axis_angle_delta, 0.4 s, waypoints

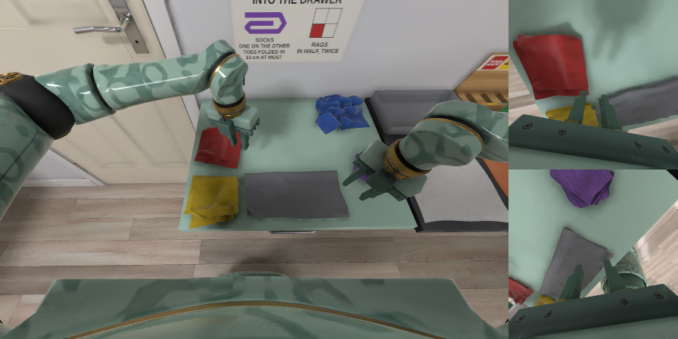R 356 -243 853, 4 16 -99, -70 -70 -15, 38. L 491 39 850, -2 -8 -100, -42 -90 9, 25. Base. Head 0 60. Camera 168 0 1271, 50 0 -87, 0 -100 0

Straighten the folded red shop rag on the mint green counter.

right position: 0.0 0.0 0.0
left position: 3.4 0.9 -2.5; rotation: 0.22 -0.01 0.98 19.2
base: 0.0 0.0 0.0
head: 0.0 0.1
